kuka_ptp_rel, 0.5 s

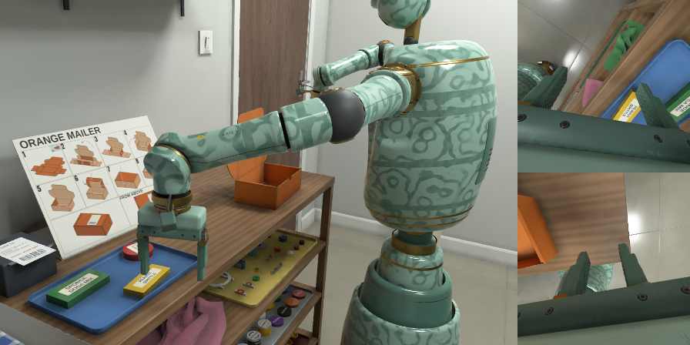R joints 120 59 -120 125 107 -83 88, 434 -261 171, 16 1 -99, 3 -100 0, 40. L joints 96 91 -106 65 123 -86 107, 331 705 108, 1 1 -100, 94 33 2, 94. Torso joints 303. Base. Camera -134 1305 535, 42 -85 -30, -89 -45 3

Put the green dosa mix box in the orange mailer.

R: PTP_REL {A1 -0.12, A2 0.34, A3 -0.01, A4 -0.14, A5 -0.07, A6 0.13, A7 -0.49}
L: PTP_REL {A1 0.18, A2 0.25, A3 0.22, A4 0.73, A5 -0.41, A6 -0.30, A7 0.70}
SET_base({forward -2.8, left 86.5, turn_left -9.60})
